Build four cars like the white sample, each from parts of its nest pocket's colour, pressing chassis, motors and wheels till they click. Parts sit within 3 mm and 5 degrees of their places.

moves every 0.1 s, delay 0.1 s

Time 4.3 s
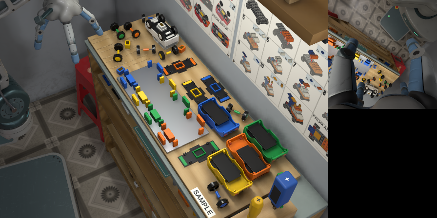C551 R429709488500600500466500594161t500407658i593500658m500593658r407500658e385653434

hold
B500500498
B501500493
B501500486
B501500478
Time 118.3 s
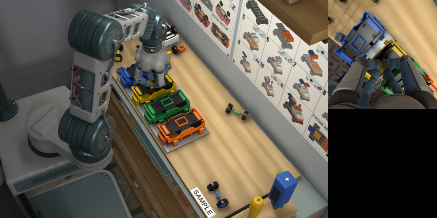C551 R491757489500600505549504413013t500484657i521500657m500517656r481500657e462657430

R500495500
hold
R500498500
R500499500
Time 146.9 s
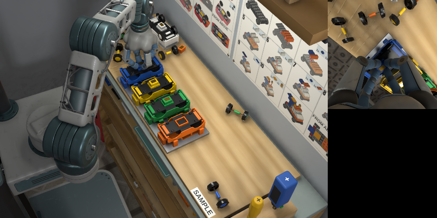C551 R480756509499600500548501413014t500483657i520500657m500516657r479500657e458671443

Rt500499500i501500500m500501500r499500500
Rt500497500i503500500m500503500r497500500
Rt500496499i505500499m500505499r495500499
Rt500491499i509500499m500512499r492500499
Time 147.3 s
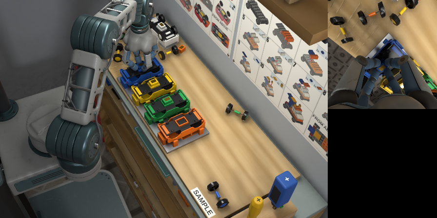C551 R480757509499600501549501413020t500480657i522500657m500519658r476500658e458670444

Rt500492501i506500500m500510500r494500500
Rm500506500r498500500
R500499500t500498501i500500501
R500496500
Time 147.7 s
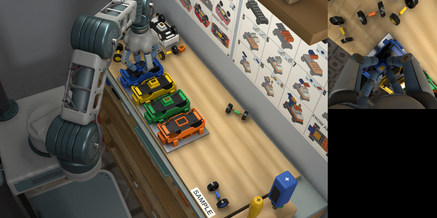C551 R481757509499600501548501413037t500472658i529500657m500528657r471500657e458670444

R500491500t500494500i506500500m500507500r494500500e502494499
R501483501500499500500t500489500i511500500m500511501r489500501e503492498
R504477504500497500500
R510480510500493501500m500506500r494500500
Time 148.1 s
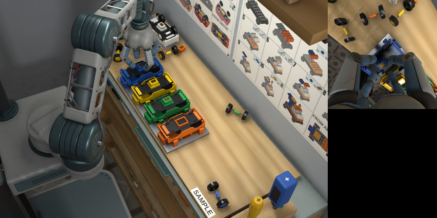C551 R481752509499600501549501413052t500464658i536500658m500535658r464500658e459668443

R518487516500488502500
R529495525501482503500
R536499531502477504500
R541501535503474504500
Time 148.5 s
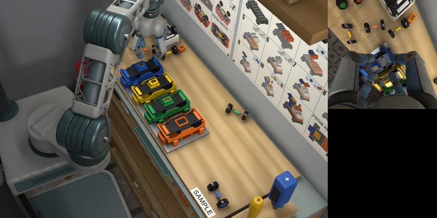C551 R490747517496600501567504425059t500461658i540500658m500539657r461500657e466670449

R542501537504473504500
R539501535504475504500
R536501531504477503500
R529504524503482502500
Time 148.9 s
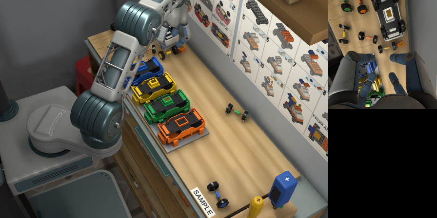C551 R506747532489599503589511456060t500461658i540500658m500539657r460500657e483677465

R521508517503487501500
R513517510502493501500
R507525505501497500500e508522505
R503528502e504524500
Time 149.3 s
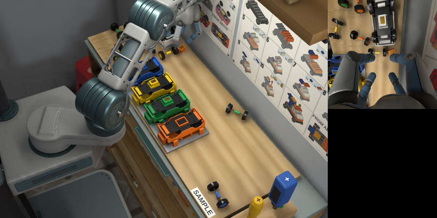C551 R514753539486599504595514473060t500461658i540500658m500539657r460500657e491681475

R501527500e501522497
R500518499e500513498
R500509500e499507498
R500503500e500504499
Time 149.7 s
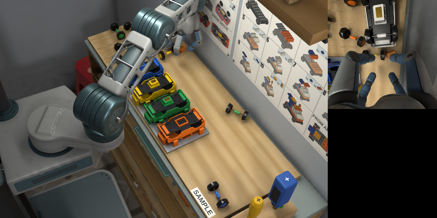C551 R515762539487599504595514473060t500461658i540500658m500539657r460500657e492690475

R500501500500500500500
hold
hold
R499502499
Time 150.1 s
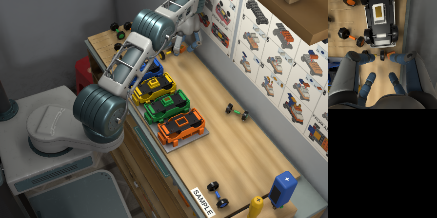C551 R514763539487599504595514473060t500461658i540500658m500539657r460500657e492691475

R499505499
R500509500
R500512500
R500512500
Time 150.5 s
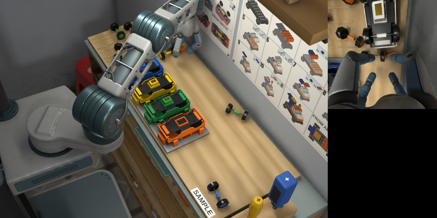C551 R514766539487599504595514473060t500461658i540500658m500539657r460500657e492692475

R500509500
R500507500
R500505499
R501503497
